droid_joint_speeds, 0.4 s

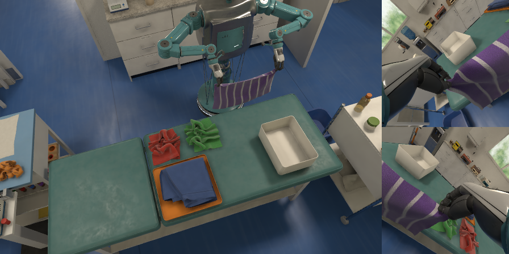R joints 95 58 -96 137 40 -80 86, 456 -200 967, 10 0 -99, 99 0 10, 0, tips 14 51 120, 23 47 122, 3 58 125. L joints 71 60 -71 137 37 -84 74, 456 212 959, 10 0 -100, -100 0 -10, 0, tips 15 -44 123, 21 -58 126, 3 -53 124. Torso joints 291. Base. Camera 1545 -624 2253, -54 10 -84, 28 96 -7

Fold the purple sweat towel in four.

[-0.19, -0.09, -0.08, -0.24, -0.23, 0.18, 0.00, 1.00, 0.000, 0.000, 0.000, 0.000, 0.000, 0.000, 0.000, 0.000, 0.000, -0.08, -0.08, -0.17, -0.26, -0.22, 0.23, 0.00, 1.00, 0.000, 0.000, 0.000, 0.000, 0.000, 0.000, 0.000, 0.000, 0.000, -0.003, 0.000, 0.000, 0.000]
